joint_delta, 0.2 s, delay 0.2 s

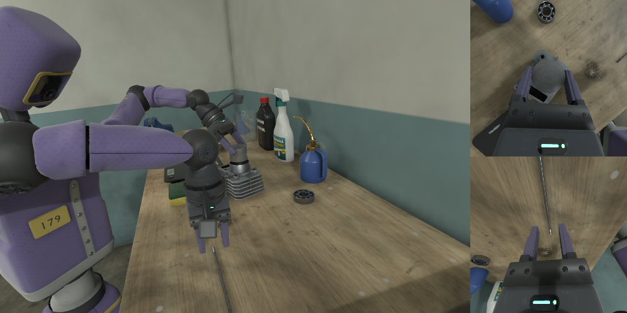R joints 120 -14 -120 57 -50 76 -75, 391 102 58, 0 0 -100, -70 -71 0, 32. L joints 60 130 -53 123 113 -43 -1, 288 388 140, 65 0 -76, 0 -100 0, 51. Torso joints 298. Camera 634 -180 345, -50 80 -33, 86 50 -10

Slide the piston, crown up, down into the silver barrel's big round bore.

R500500500499500500500500 L499499488504492512501490
